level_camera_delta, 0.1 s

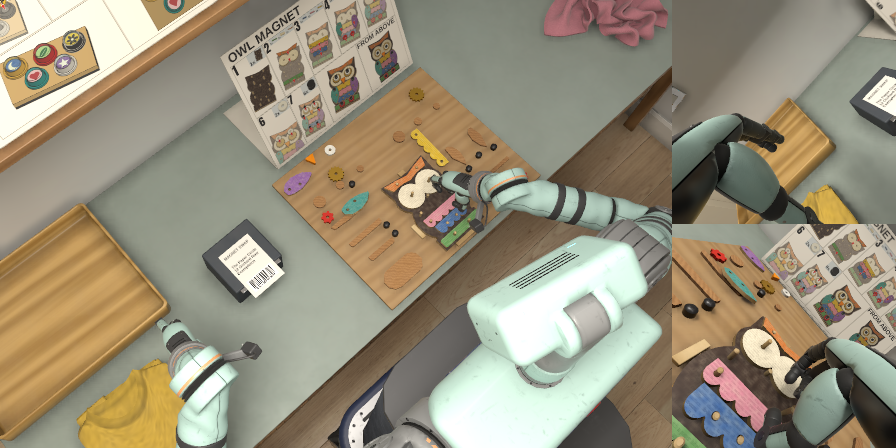R 263 1384 623, -4 100 0, -72 -4 70, 18, tips 14 18 90, 14 61 91, 6 36 62. L -211 1140 247, 0 100 0, 67 0 -74, 81, tips 13 10 103, 18 -89 104, 3 -90 105. Base. Camera 1431, 2 93 38, 100 -2 0

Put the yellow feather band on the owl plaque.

R494495526499473498501t500499500i500500500m500500500 L500500500500500500500 B500500500
